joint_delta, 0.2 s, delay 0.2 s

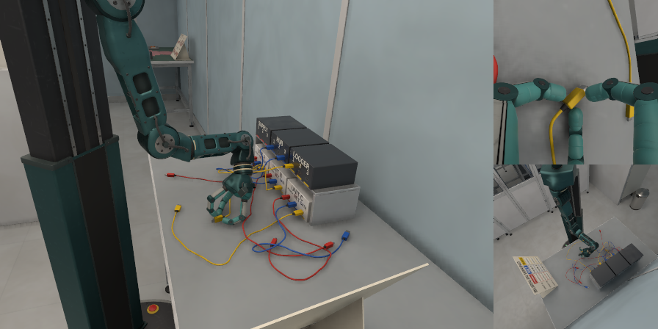R joints -56 6 78 -34 -98 -131, 250 142 10, -35 -50 -79, -94 18 30, 27, tips 0 -22 137, 19 11 136, -19 11 137. Torso joints 797. Base. Camera 631 -626 596, -32 85 -42, 93 37 3

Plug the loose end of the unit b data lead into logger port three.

R500500501500500500486t500508500i494497500m508495500 B500500500
